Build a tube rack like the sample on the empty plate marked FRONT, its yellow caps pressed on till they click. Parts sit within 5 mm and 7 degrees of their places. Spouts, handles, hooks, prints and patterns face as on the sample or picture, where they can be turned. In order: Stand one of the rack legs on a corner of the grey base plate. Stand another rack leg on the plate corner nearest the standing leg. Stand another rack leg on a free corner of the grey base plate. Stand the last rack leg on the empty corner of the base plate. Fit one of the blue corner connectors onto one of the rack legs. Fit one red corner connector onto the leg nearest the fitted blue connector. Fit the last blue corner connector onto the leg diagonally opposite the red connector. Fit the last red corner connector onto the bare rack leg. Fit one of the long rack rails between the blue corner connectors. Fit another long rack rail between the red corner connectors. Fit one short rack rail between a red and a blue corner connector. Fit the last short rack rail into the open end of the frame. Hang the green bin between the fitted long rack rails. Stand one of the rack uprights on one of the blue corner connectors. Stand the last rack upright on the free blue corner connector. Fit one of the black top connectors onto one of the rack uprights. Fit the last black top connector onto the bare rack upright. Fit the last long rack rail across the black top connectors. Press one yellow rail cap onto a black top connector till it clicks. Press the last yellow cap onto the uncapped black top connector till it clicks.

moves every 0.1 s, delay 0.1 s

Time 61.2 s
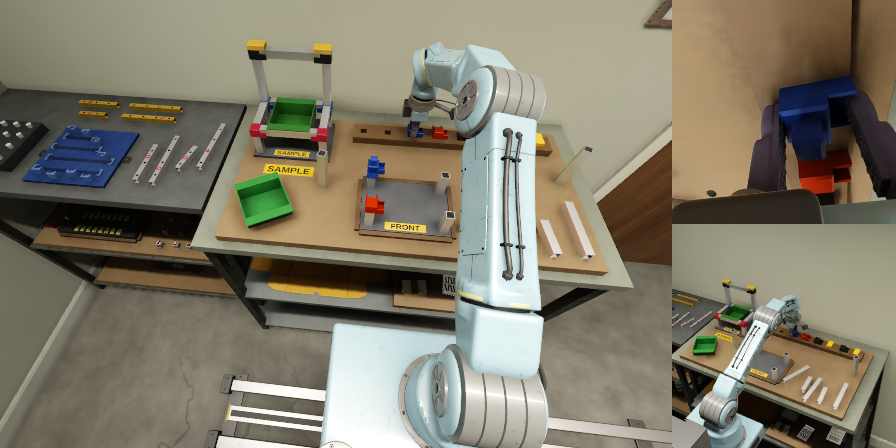C557 R555649425500600500510500599038e560569349

R500500500500500500480
hold
hold
hold
hold
hold
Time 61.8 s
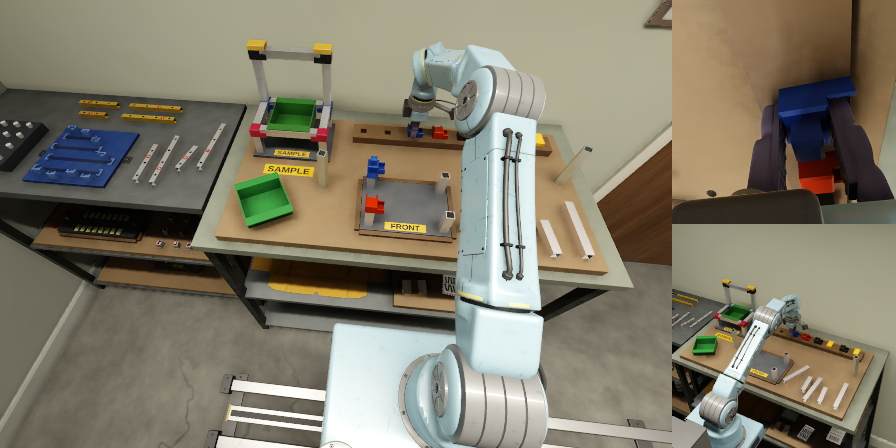C557 R555649425500600500510500599026e560569349

R500498500
R500494500
R500488500
R500482500
R500480500500505500500
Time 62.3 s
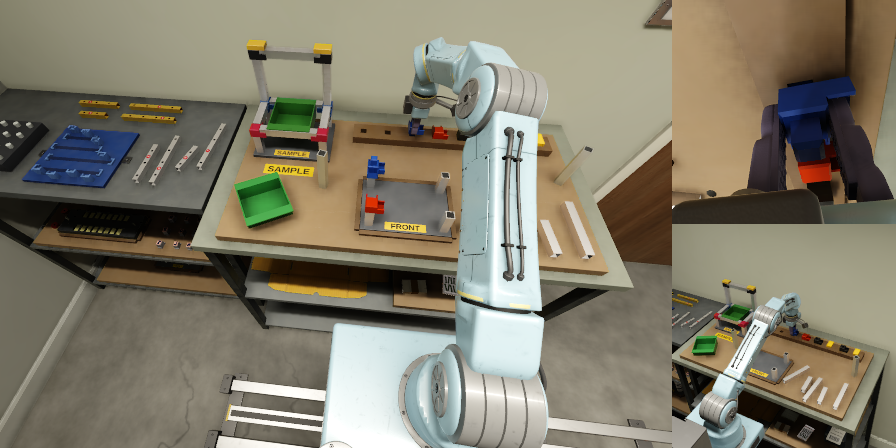C557 R555646425500600500510500599026e559568348

R500483499499512500500
R500485499499517500500
R501486498500519500500
R501487497500519500500
R501487496500519500500
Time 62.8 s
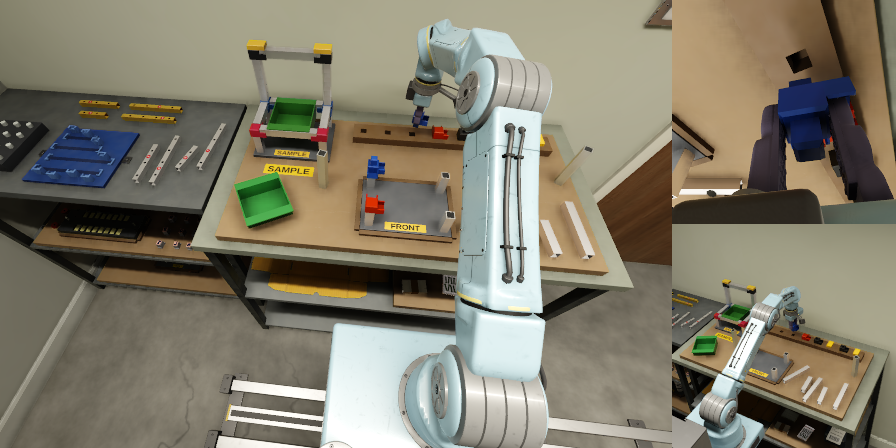C557 R555637425500600500536500593026e558564346

R501488495500519500500
R502489494500519500500
R502490495500519500500
R501490494500519500500
R501491493500519500500
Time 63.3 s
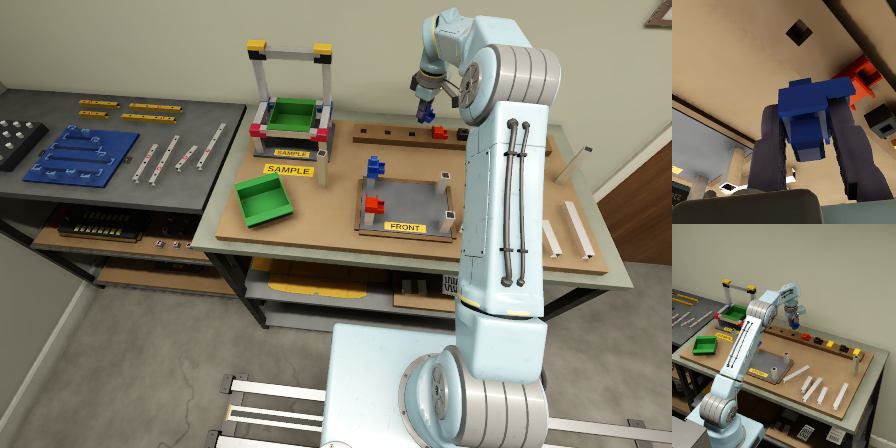C557 R556630422499600500567501574026e556558343

R502491492500519500500
R503492492500519500500
R503492491500519500500
R502493490499518500500
R502493490499518500500
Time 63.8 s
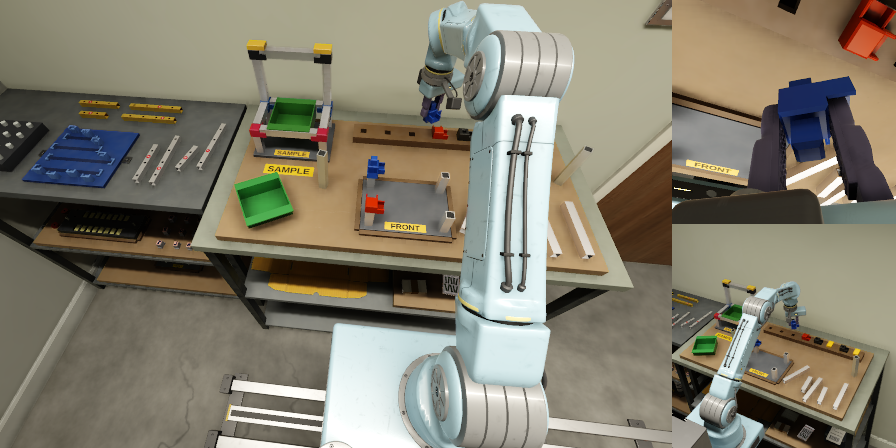C557 R557626418499600500589501545026e555552339

R503495489500518499500
R504495489500519499500
R503495488500519500500
R503495488500519500500
R503496488500518500500
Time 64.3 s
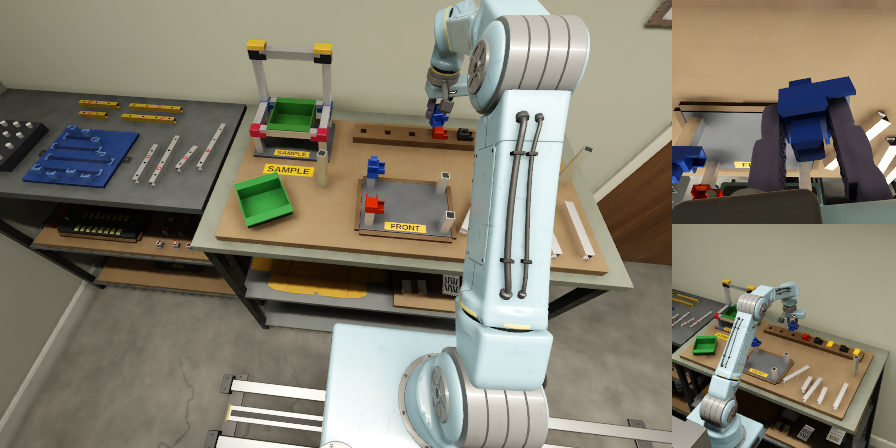C557 R559623411500600500599500510026e552546334

R503497488500519500500
R504497486500519500500e493490491
R504497486500519500500e492490490
R503498486500519500500
R504498486499519500500
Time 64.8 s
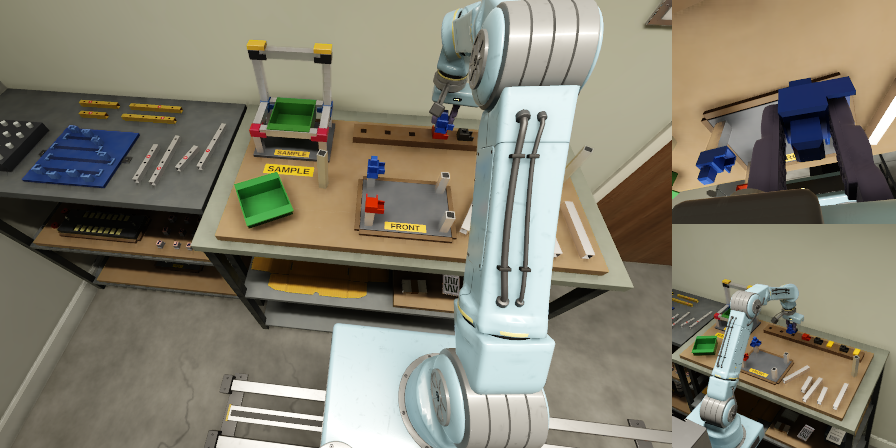C557 R561621404500600500597500474026e549540329

R504498485500518500500
R504499486500519500500
R504499486500519500500
R503500487500518500500
R503499486500518500500
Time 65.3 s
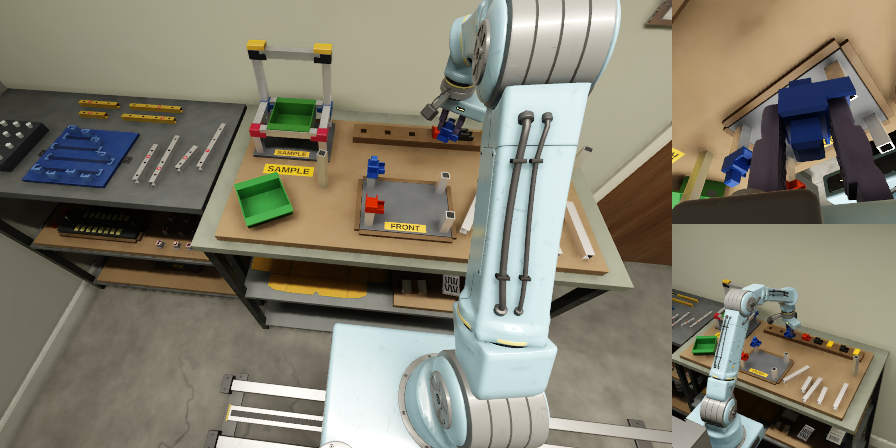C557 R563620397500600500581500441026e547535323

R504500487499519500500
R503501488499519500500
R503502488500518500500
R503503488500518500500
R503503488500519500500
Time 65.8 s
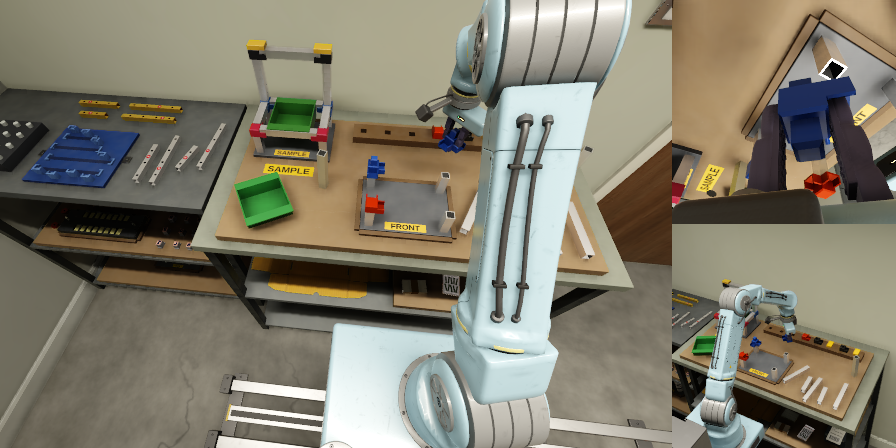C557 R565621390500600500555500417026e545532319

R503504489500519500500
R503505490500519500500
R503507491500519500500
R502508491500519500500
R502510492500519500500
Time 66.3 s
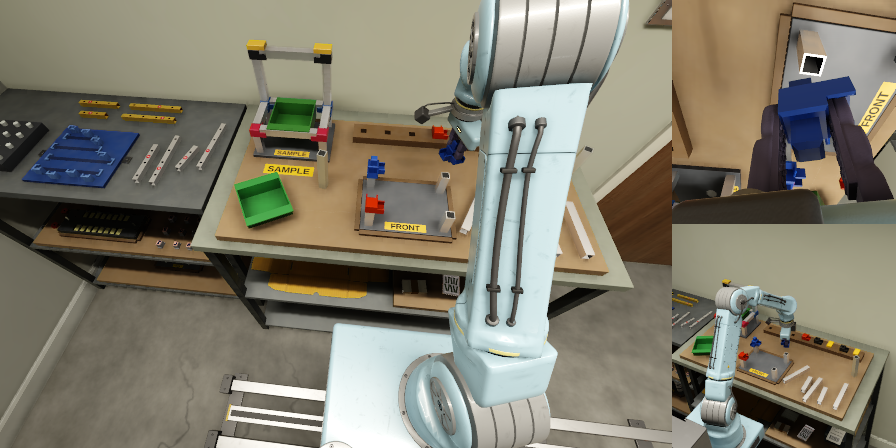C557 R566624384500600500521500402026e542530317

R502512494500518500500
R501513495500516500500
R500511497500513500500
R500508499500508500500
hold
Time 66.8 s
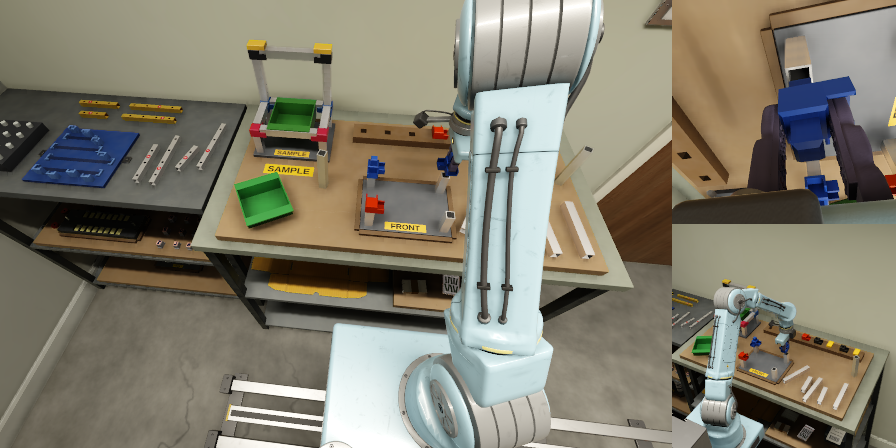C557 R567630381500600500491500400026e539532319

R500500500500501500500
hold
hold
R500506500
R500512500
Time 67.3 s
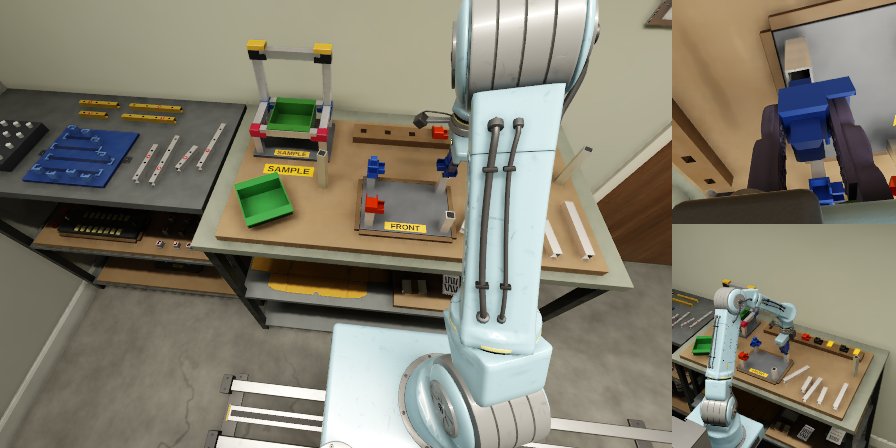C557 R567630381500600500490500401026e539532319

R500515501
R500515500
R500517500
R500518500
hold
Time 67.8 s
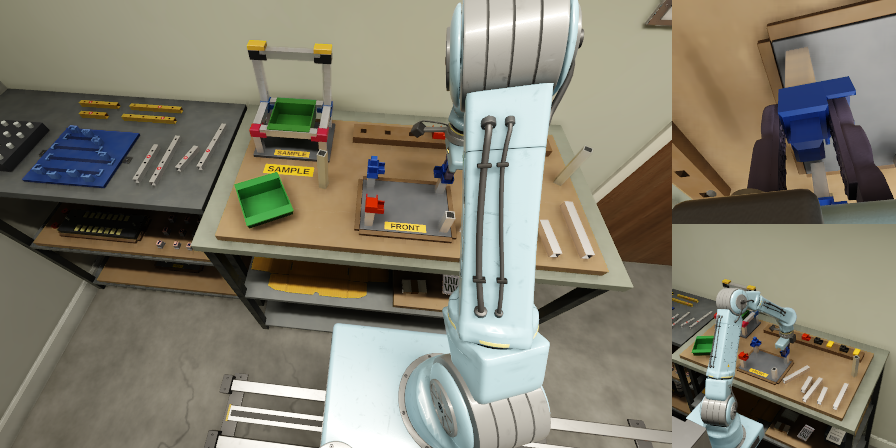C557 R567637382500600500490500401026e539535323

R500511500500500500500
hold
hold
R500506500
R500502500500500500510
R500501500500500500509
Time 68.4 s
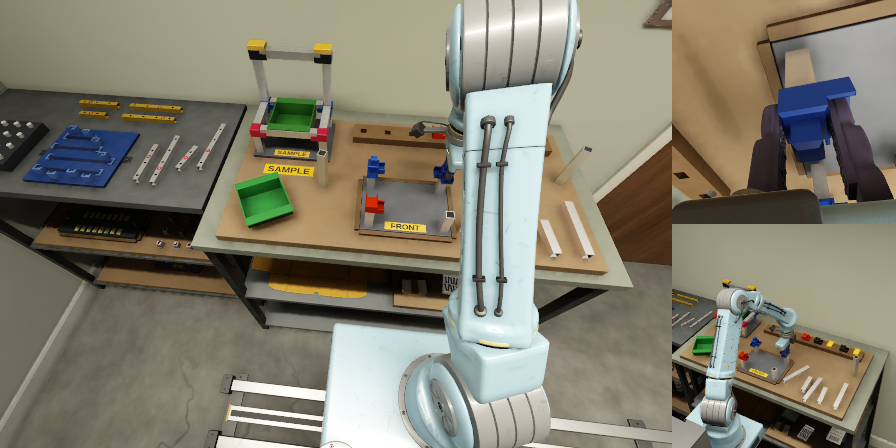C557 R567637382500600500490500401026e539535323

hold
hold
R500499500
R500494501
R500490502
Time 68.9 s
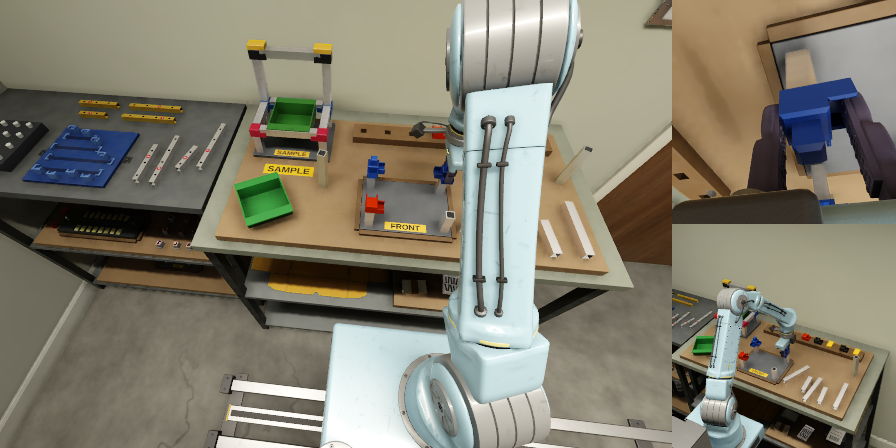C557 R567637381500600500490500401035e539535323

R500490502
R500490501
R500486500
R501480502
R502478511
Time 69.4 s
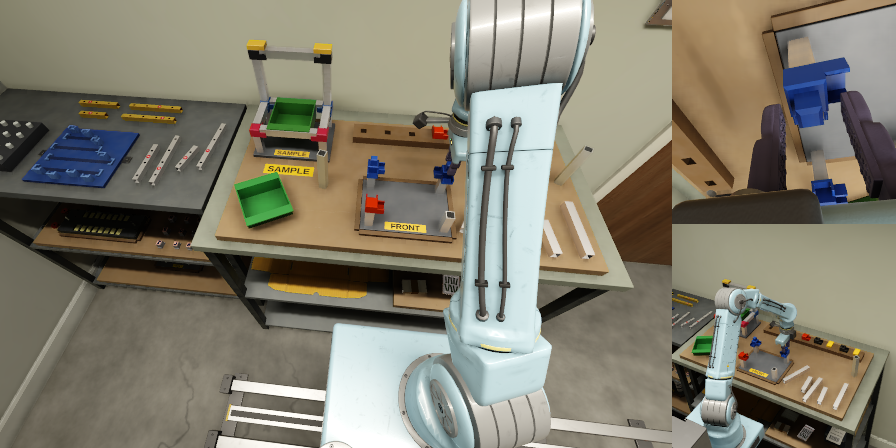C557 R567630382500600500490500401035e539533320

R503480523
R505490536
R506498545
R506505547
R506508547
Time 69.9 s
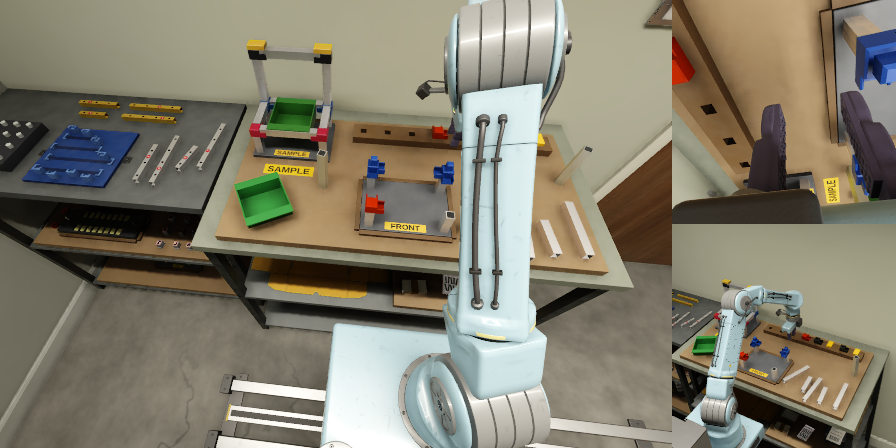C557 R569623399500600499490499401035e541539327

R506510548
R507513547501500500503
R506518544
R505523539
R504527528
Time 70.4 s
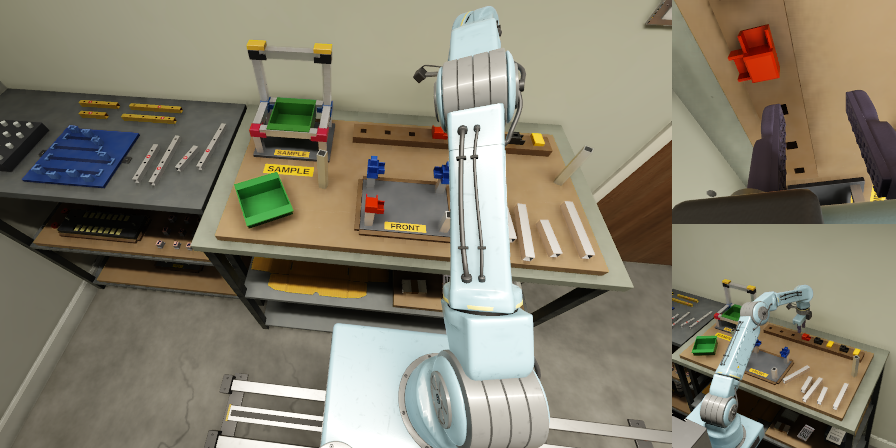C557 R572631424500600499490499401038e548562346

R503526517
R501519509
R500513504
R500507501
hold
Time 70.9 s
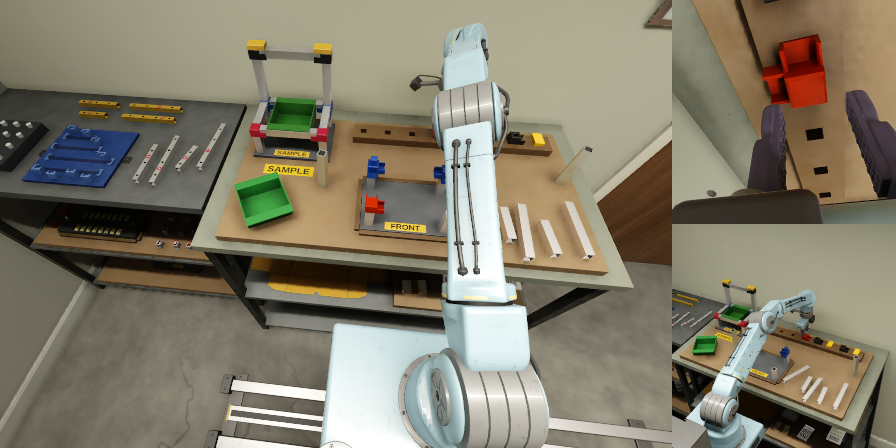C557 R573642431500600500490500401038e553577353

hold
hold
R500507499
R500514498
R499517498
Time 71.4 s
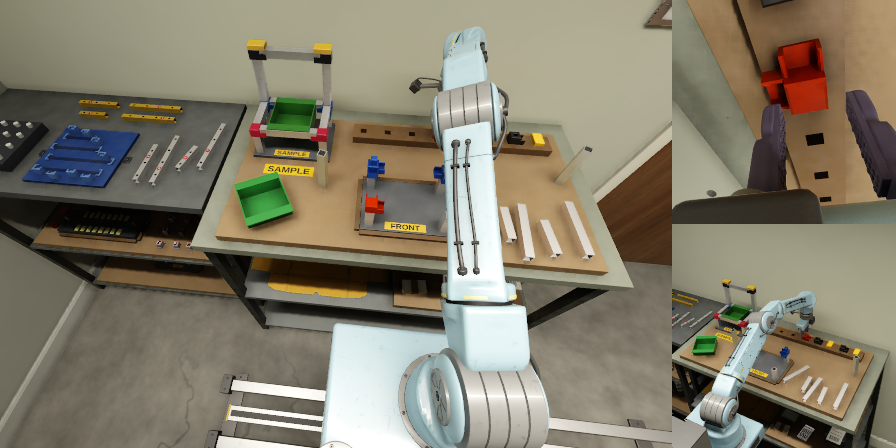C557 R573644431500600500490500401038e552578353

R499515498
R499509499500499500500
R500503499
hold
R500500500500500500480
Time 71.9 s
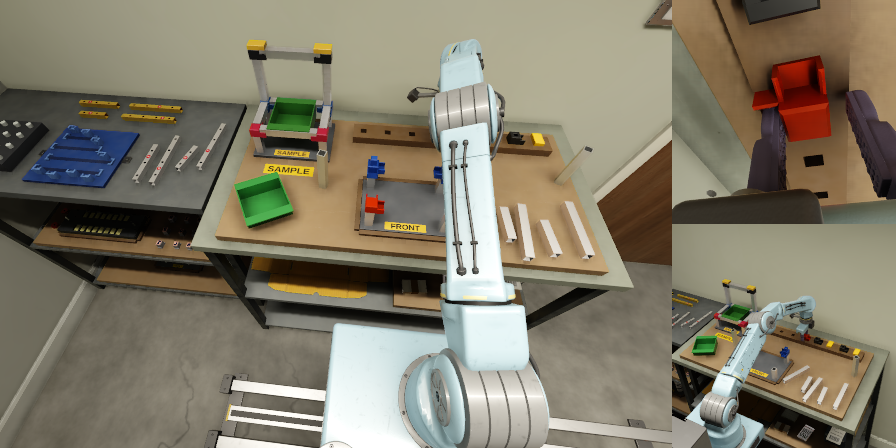C557 R573649430500600500491500400038e552579353

hold
hold
hold
hold
hold
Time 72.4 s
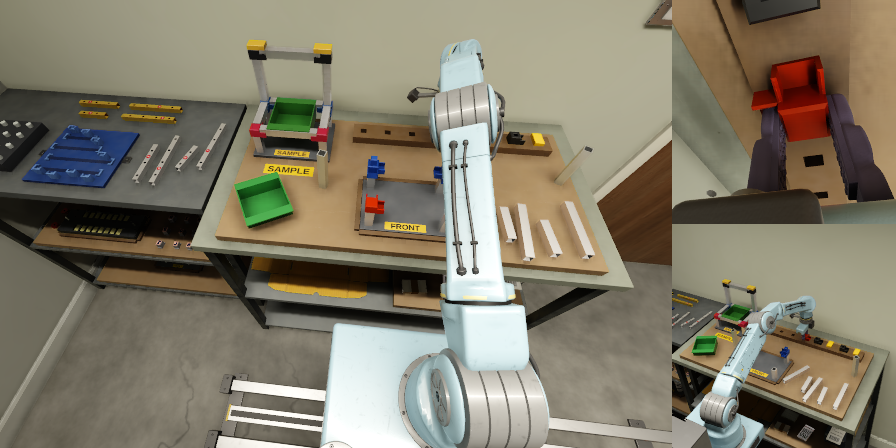C557 R573649430500600500491500400026e552579353

hold
R500496500500500500490
R500492500
R500486500
R500479500500499500500
R500470497500493500500
R499465493500487500500
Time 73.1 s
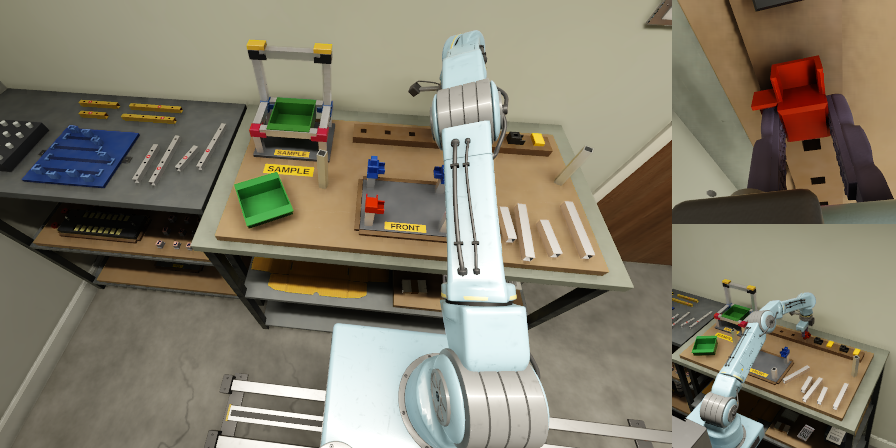C557 R573643430500600500491500400026e552576352

R498466487500484500500
R497469481500482500500
R495473474499481500500
R494479469499481500500
R494484463500481500500
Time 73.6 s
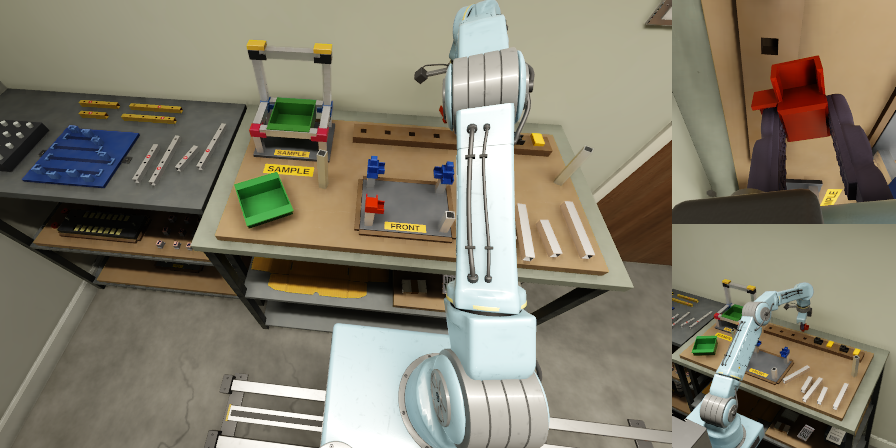C557 R572626422500600500522500402026e550559344

R494488459500482500500
R493491455500481500500
R492493454499481499500
R492493454499481499500
R493493454499481500500
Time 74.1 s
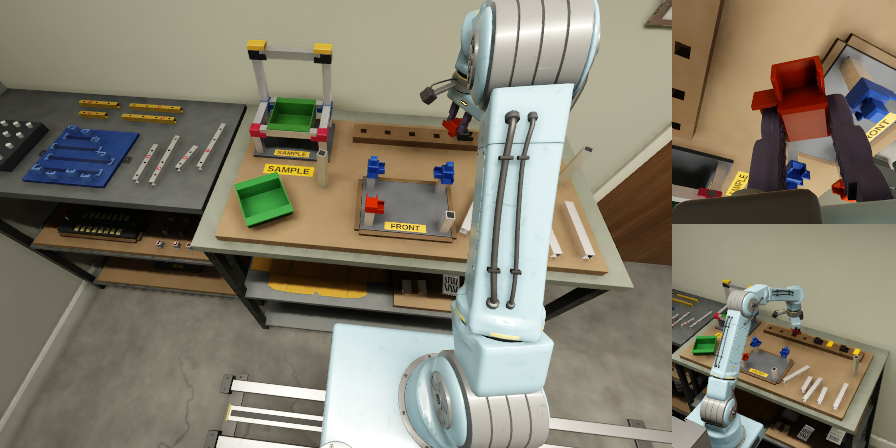C557 R568619399500600500555500417026e547537325

R493493453499482500500
R493494455500482500500
R492494454500481500500
R493494455499482500500
R493498458499482500500
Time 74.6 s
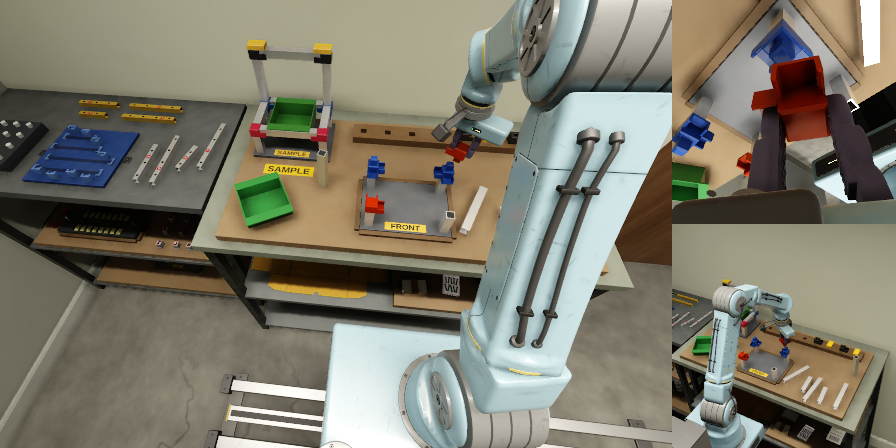C557 R564615373500600501581500442025e548522304

R494504461500481500500
R495511465500482500500
R495519470500482500500
R497526478500483500500
R498529487499486500500
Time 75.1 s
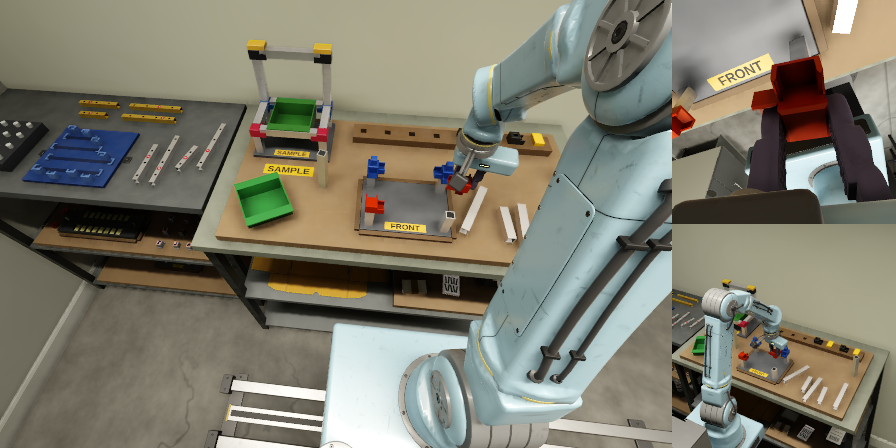C557 R561619353500600500596500474025e549516290

R499524494499491500500
R499515498500495500500
R500508499
hold
hold
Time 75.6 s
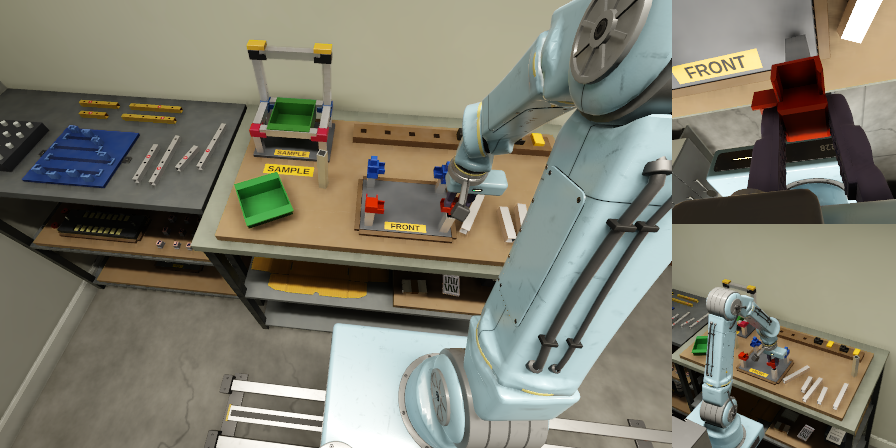C557 R560630349500600500599500489025e550518295

R500499500
R500500500
R500505500
R500510500
R500514500
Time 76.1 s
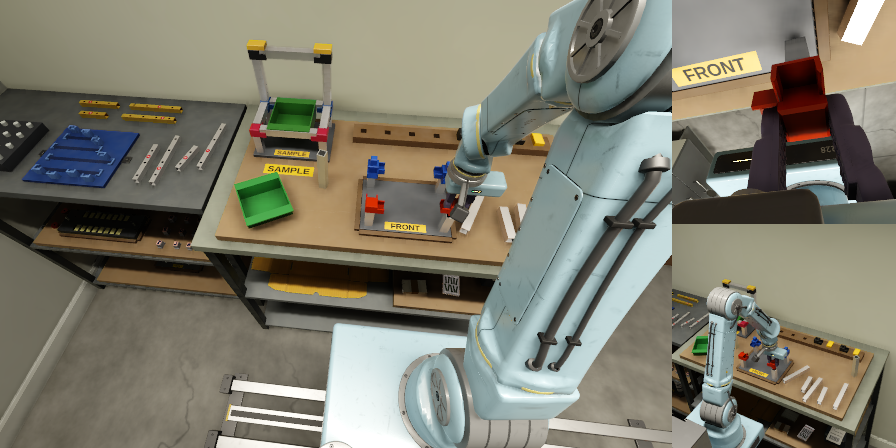C557 R560632349500600500599500489025e550518295

R500516500
R500516500
R500516500
R500512500
hold
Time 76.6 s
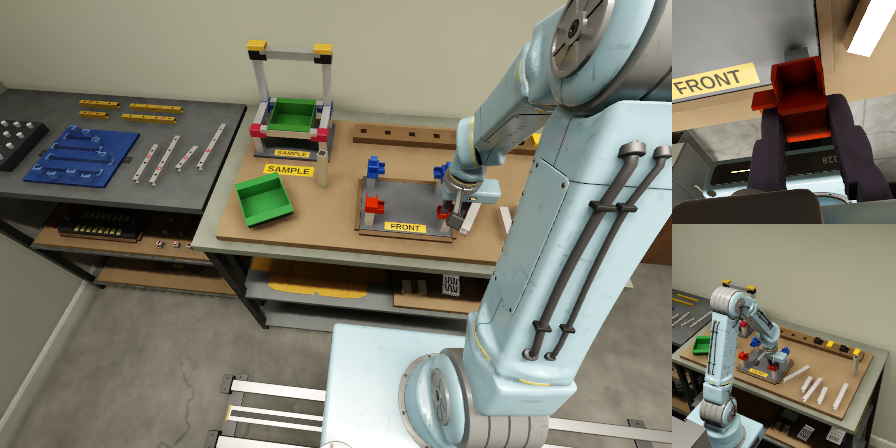C557 R561637349500600500599500489026e550520300

hold
R500506500
R500502499500499501510
R500501499500499501509
hold
hold
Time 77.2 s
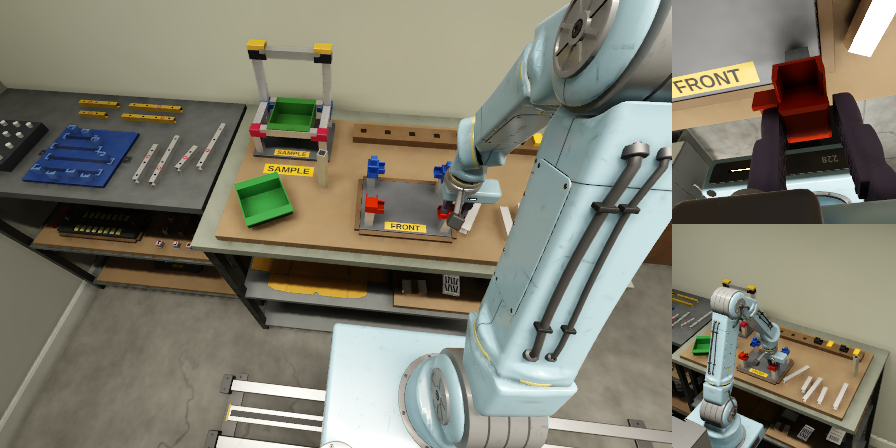C557 R560637349500600500599500490034e550520300

R500499501
R498495501
R497490500
R498489500
R501489500
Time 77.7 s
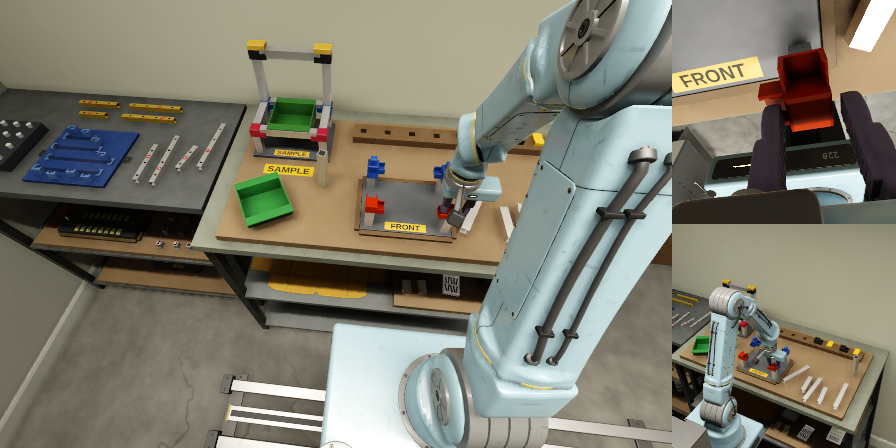C557 R560634349500600500599500490035e550519298

R509486501500501500500
R519484501
R532489502500502500500
R542497503500503500497
R547503504500503500500e514506512
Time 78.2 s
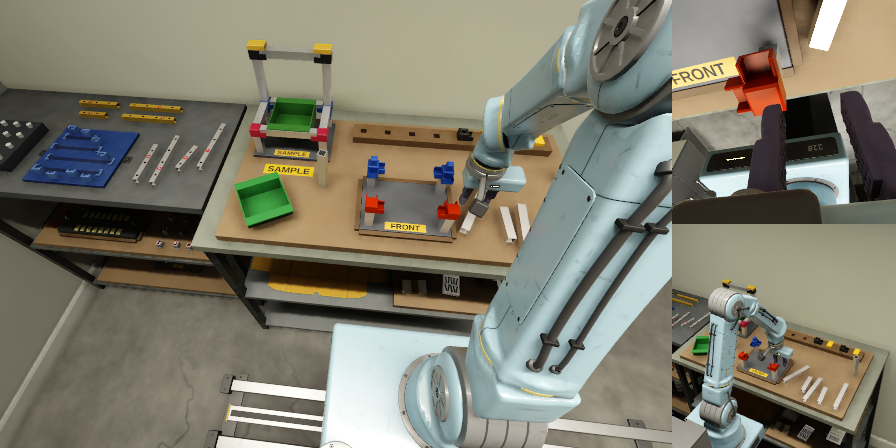C557 R570628350500600500599500487035e553517294

R547507504500502500500
R546509504500502499500
R546512503500503499500
R543517503500503500500
R539523503500502500500
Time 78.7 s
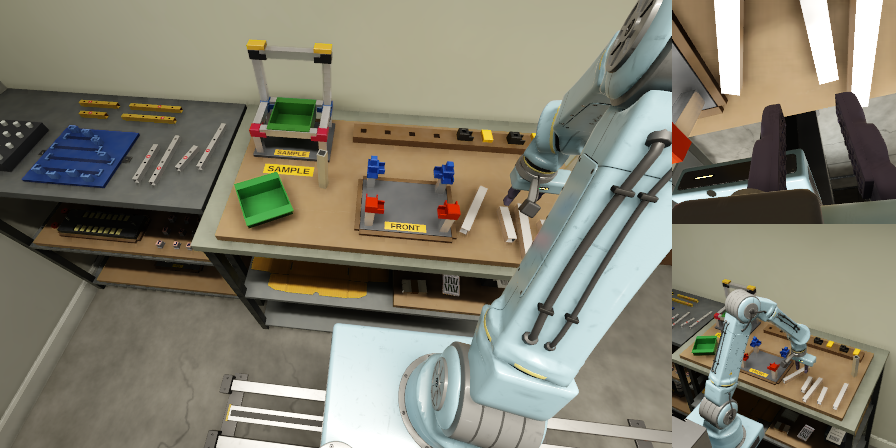C557 R597633351500600500598500482032e563522302

R529526502
R518525501500501500500
R508519501
R503513501
R500506500
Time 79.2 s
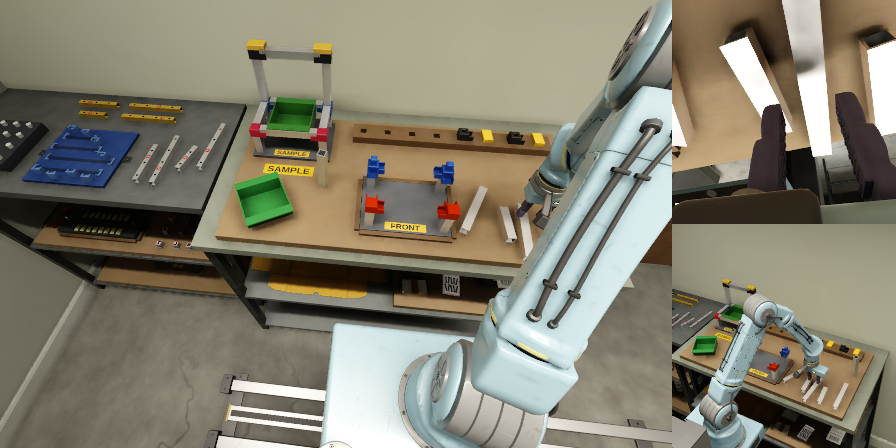C557 R608645352500600500598500481032e574530312

hold
hold
hold
R503508500
R507516499
R507518499
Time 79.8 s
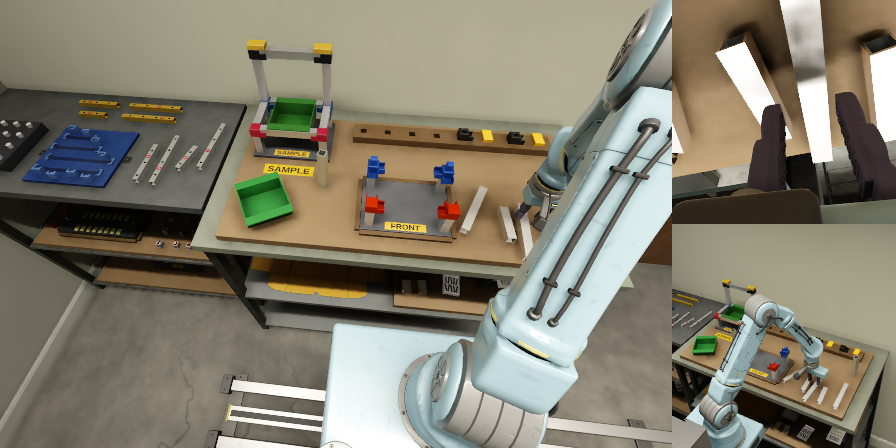C557 R609647352500600500598500481032e575532313

R504515499
R502511500
R501508500
hold
hold
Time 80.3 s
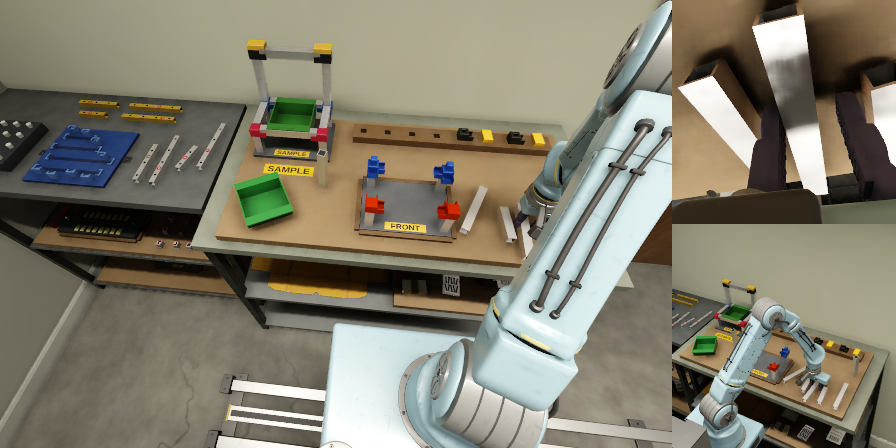C557 R611655352500600500598500480032e579536317

R500500500501500499480
hold
R500500500500500500500
hold
hold
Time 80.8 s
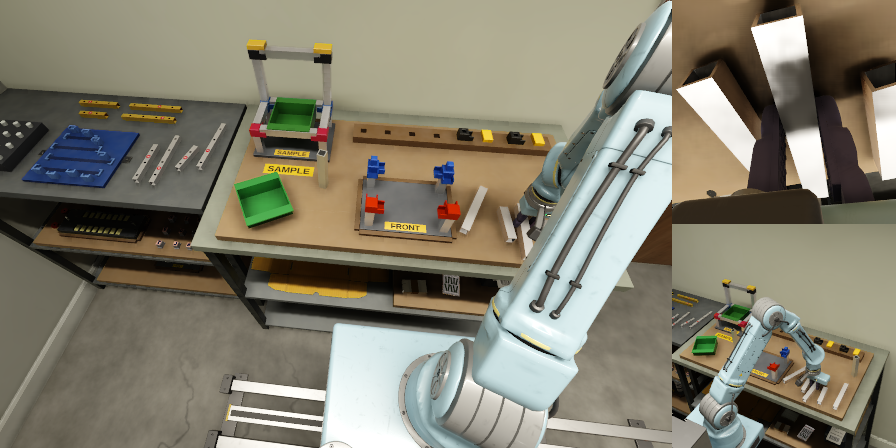C557 R611655352500600500598500480020e579536317

hold
R500499500
R500495500500501500500
R500489500500502500500
R499480500500506500500
R498472500500511500500
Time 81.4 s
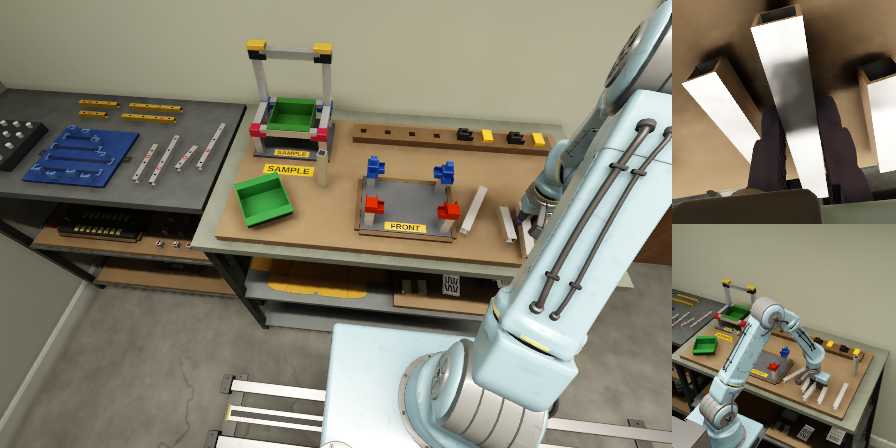C557 R611652352500600501598500479019e578534316

R495466502500515500500
R492466504499517500500
R488469506499518500500
R484473508500518500500
R479477510500517500500
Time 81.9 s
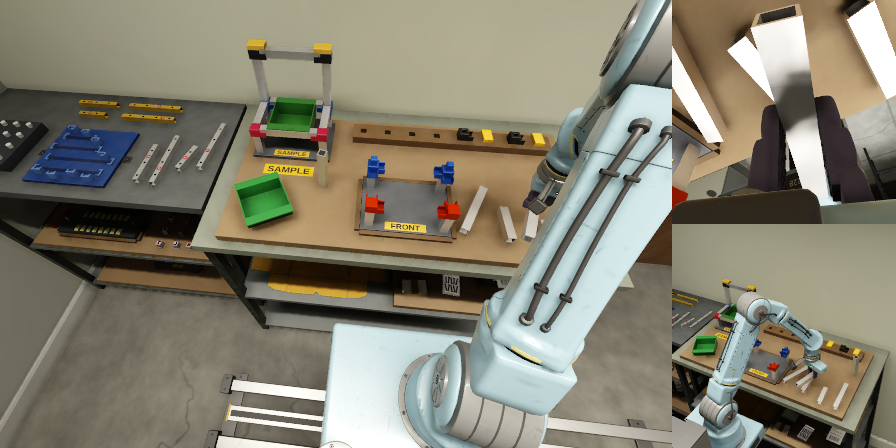C557 R607635354501600500588499452019e567527309

R476480512500517501500
R472485514500517501500
R469488516500517500500
R465491518500518500500
R464493518500518500500
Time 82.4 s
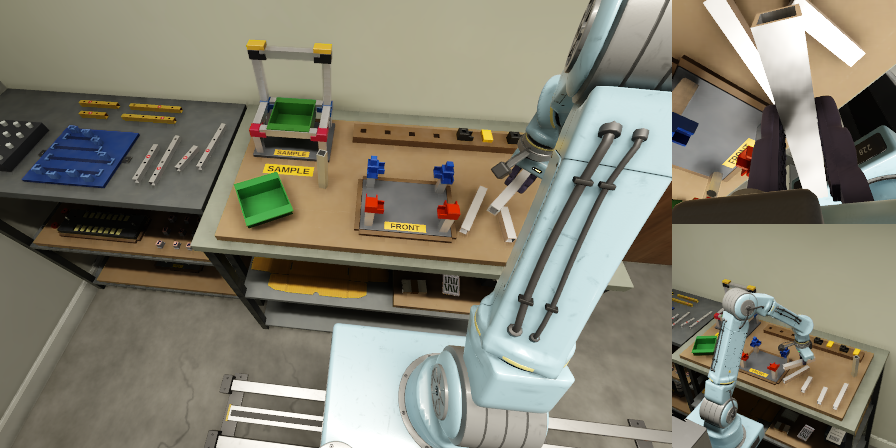C557 R593625361500600500567500426019e556523306

R463493518500518500500
R462493519500517500500
R463494518500517500500
R464494518500518501500e476505506
R465495518500518501500
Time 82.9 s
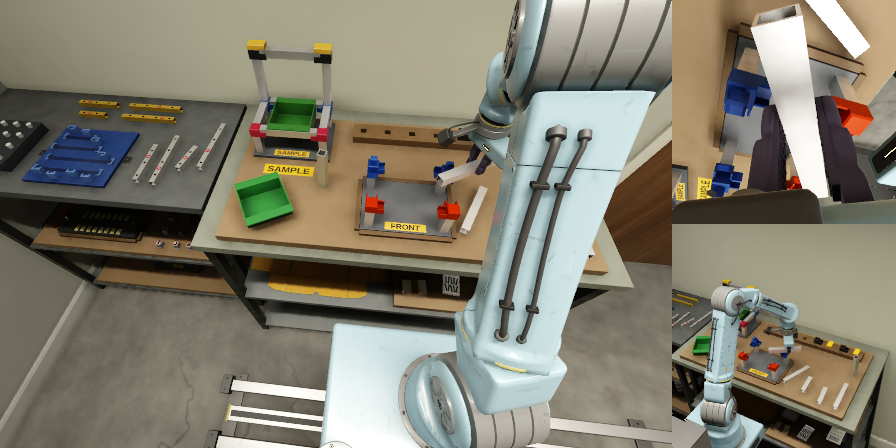C557 R572621371501600500539500408019e544524308

R465498518500517500500
R468503516500517500500
R472508514500517500500
R478515511500516500500
R484520509501514500500
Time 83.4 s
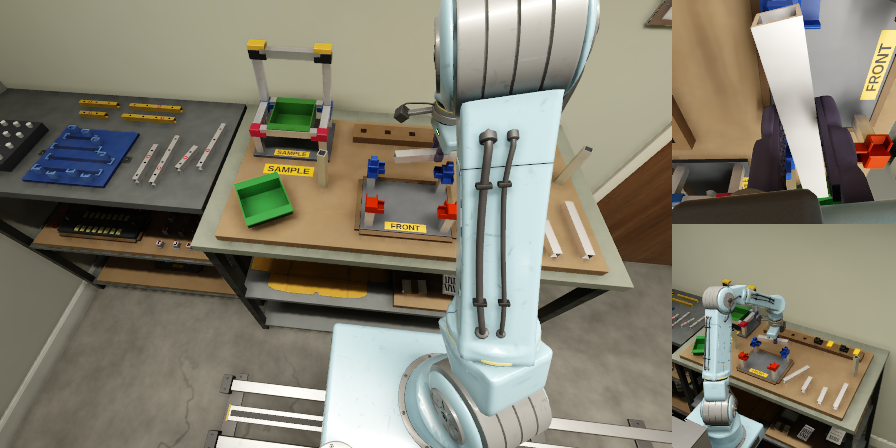C557 R554622380501600500506500400019e531529312

R491517505501510500500
R496512501500506500500
R500506500
hold
hold
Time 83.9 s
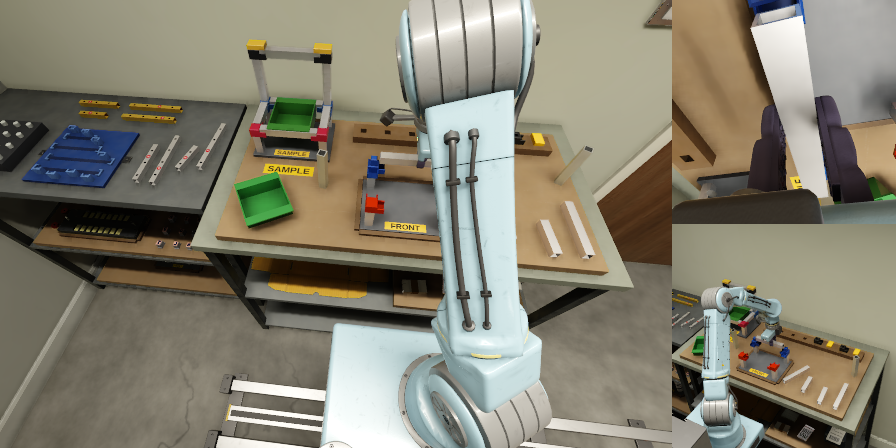C557 R549629382501600500489500401019e527533317

hold
R500504500
R500508500
R500512500
R500513500
R500513500
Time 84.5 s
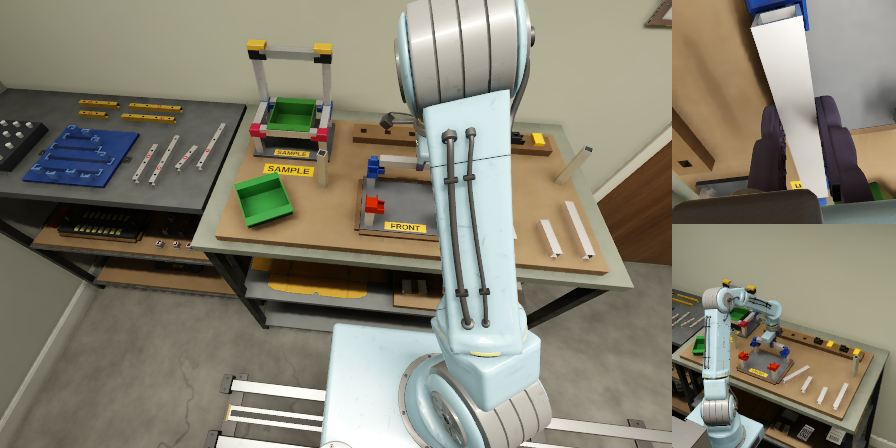C557 R549632382501600500490500401019e527534318

R500509500
R500504500
R500501500
hold
hold
R500501500500500500510
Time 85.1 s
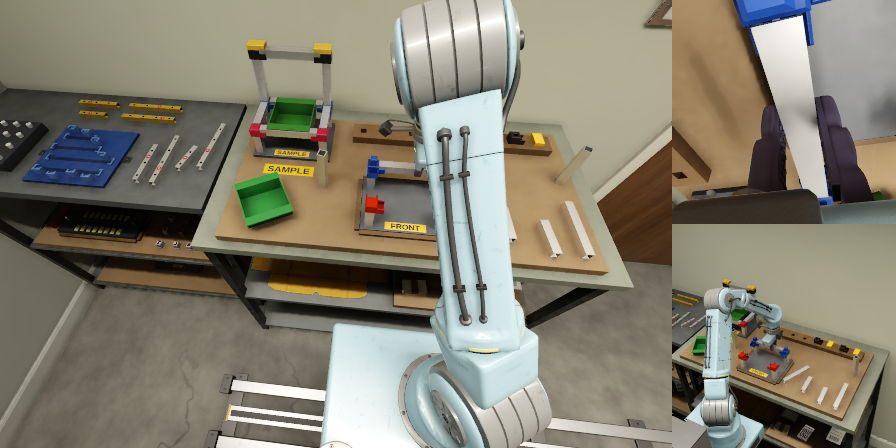C557 R549637382501600500490500401019e526536320

R500501500500500500509
hold
hold
R500497500
R500492502
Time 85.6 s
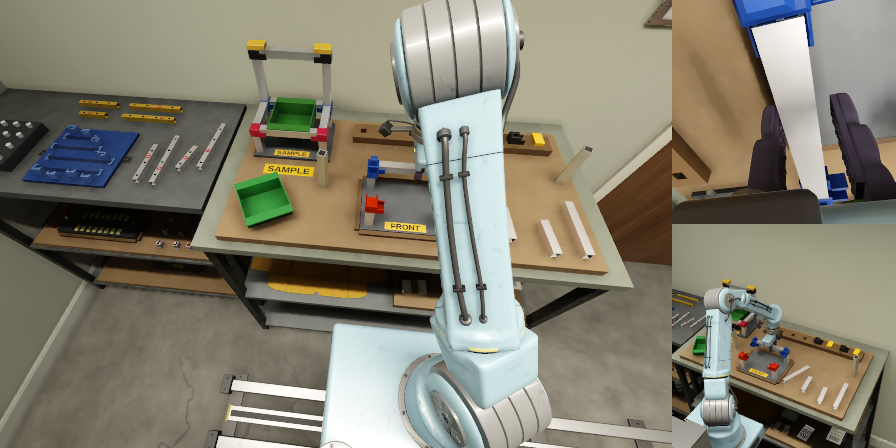C557 R549637382501600500490500401028e526536321

R501489502
R500489501
R501485500499496501500
R501478499497490502500
R505475498496486503500
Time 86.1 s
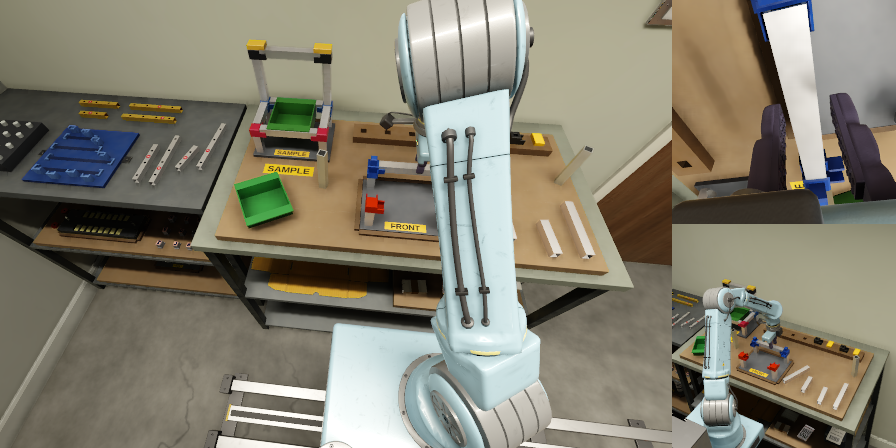C557 R549631383500600500492500400028e527534318

R508476496496485503500
R511481495496484503500
R515486494497483504500
R518492492497483505500
R521496491496484505500
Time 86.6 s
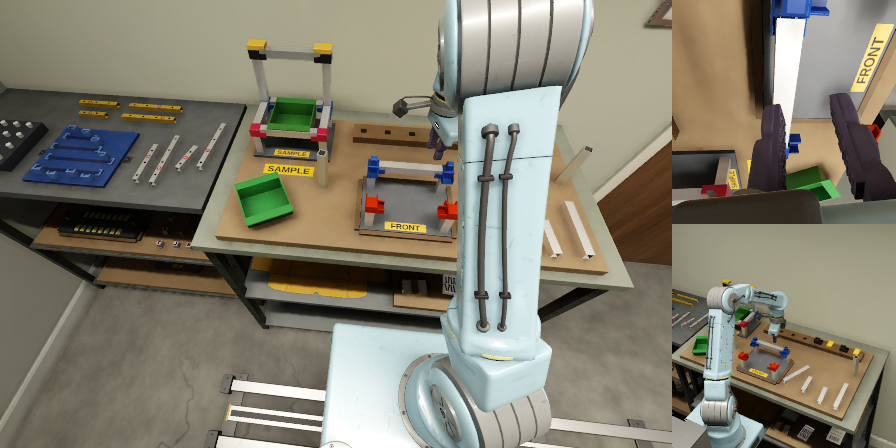C557 R554619381496600492522493403028e536530315

R523501490496484504500
R527506490497484505500
R528509489497484505500
R528512489497483505500
R526516489498483506500
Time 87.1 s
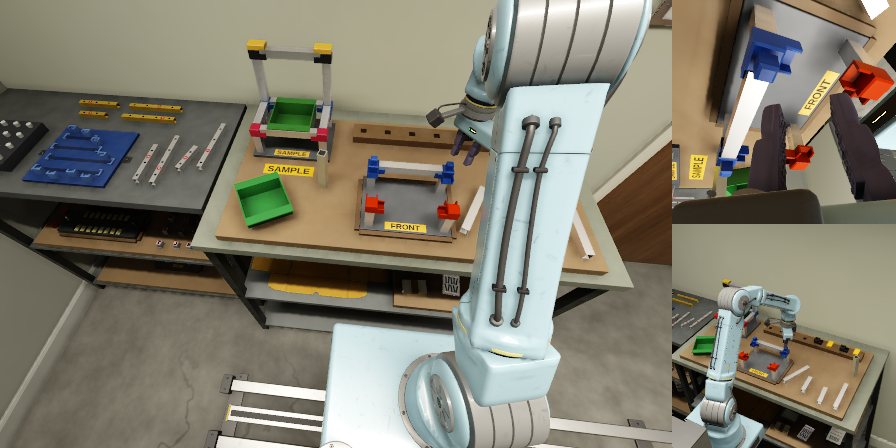C557 R568621375490598483551491414028e546530317

R525520490498484506500
R522524491498484506500
R518528492498484507500
R514530494498485506500
R509531496498488505500
